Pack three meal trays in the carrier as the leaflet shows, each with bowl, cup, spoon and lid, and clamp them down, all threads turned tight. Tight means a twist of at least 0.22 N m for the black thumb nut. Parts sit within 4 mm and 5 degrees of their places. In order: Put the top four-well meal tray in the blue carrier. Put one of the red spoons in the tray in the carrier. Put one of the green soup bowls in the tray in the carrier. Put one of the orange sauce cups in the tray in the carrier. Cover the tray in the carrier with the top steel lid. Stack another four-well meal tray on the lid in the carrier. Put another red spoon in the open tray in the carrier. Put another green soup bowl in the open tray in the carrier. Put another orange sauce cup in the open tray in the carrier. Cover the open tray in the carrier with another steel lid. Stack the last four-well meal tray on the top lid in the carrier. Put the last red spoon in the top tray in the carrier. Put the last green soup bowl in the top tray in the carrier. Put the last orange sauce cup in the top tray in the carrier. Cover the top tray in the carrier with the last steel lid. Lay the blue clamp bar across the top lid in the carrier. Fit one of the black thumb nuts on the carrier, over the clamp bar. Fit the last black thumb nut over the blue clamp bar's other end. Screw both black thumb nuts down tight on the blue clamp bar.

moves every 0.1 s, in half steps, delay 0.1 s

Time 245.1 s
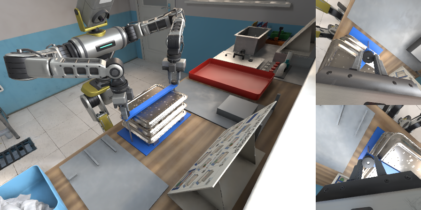C537 R452616390500600500506500600033e381550381 L508616451500600500591500459031e519550522

R498498502500610500500e501482506 L498498500500612500500
R498498502500612500500 L498498500500610500500
R498498502500612500500 L498498500500610500500e502506500
R498498502500610500500 L498498500500610500500
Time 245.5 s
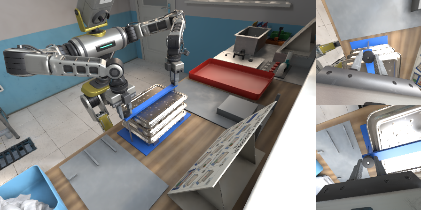C537 R452616390500600500578500563033e382547382 L508616451500600500531500405031e519552522

R498498502500610500500 L498498500500612500500
R500498502500610500500 L498498500500612500500e502508500
R500498502500612500500 L498498500500610500500
R500498502500612500500e505480509 L498498500500610500500e502504502
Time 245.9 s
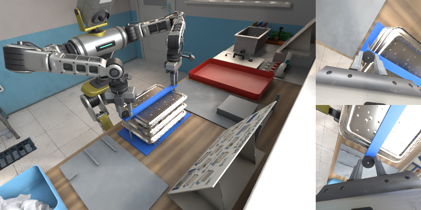C537 R452616390500600500597500474033e382543383 L508616451500600500442500419031e520554522

R500498502500610500500 L498498502500612500500
R500498502500610500500 L498498502500612500500
R500498502500604500500 L498498502500602500500e500502500
R500498502500564500500 L498498502500564500500
